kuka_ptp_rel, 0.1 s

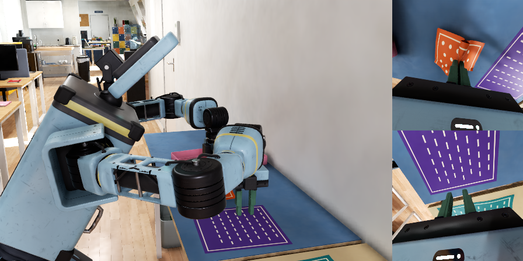R joints 130 55 -91 113 96 -94 -28, 474 -266 103, -1 -1 -100, 100 -6 -1, 24. L joints 124 27 -89 102 92 -92 83, 491 83 78, 0 -1 -100, 12 -99 1, 2. Torso joints 332. Base. Camera 129 -1171 589, 22 94 -26, 97 -23 -1

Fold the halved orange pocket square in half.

L: PTP_REL {A1 0.72, A2 -2.89, A3 0.50, A4 -2.45, A5 0.75, A6 -0.43, A7 0.58}
L: GRIP(3.1)
